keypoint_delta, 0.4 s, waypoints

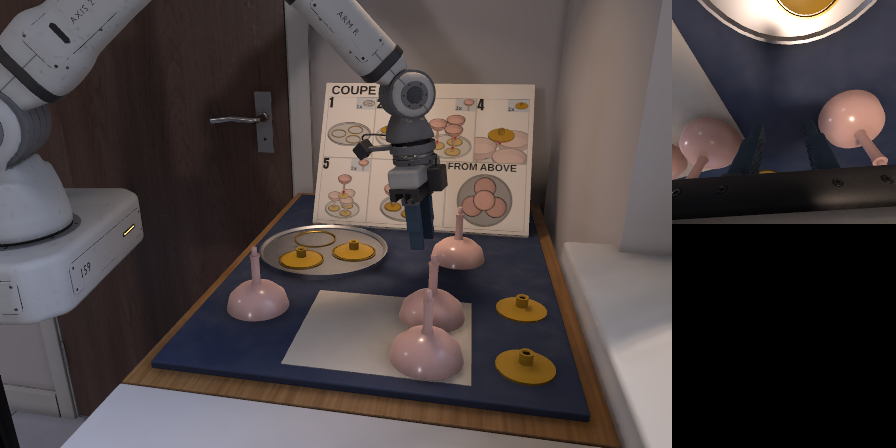R 131 339 836, 13 99 -7, 45 0 89, 40. Camera 422, -1 35 94, 100 2 0

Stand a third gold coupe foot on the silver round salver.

R601504418508490474537490454
